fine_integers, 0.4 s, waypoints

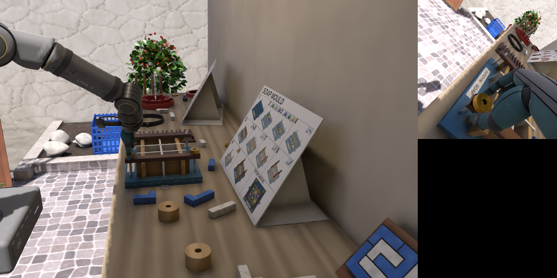R 421 218 100, 0 0 -100, 1 100 0, 18, tips 14 21 105, 15 66 107, 6 36 63. Base. Camera 465 -836 490, 17 93 -32, 98 -18 0
42125,21765,10029,-141,-31374,-47,1773,1350,2106,10463,1497,6639,10665,558,3640,6266,0,0,0

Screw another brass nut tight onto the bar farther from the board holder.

44797,22577,9907,-324,-31432,-17,1269,1353,2087,10469,1282,5672,10502,554,3642,6189,44,-12,-12
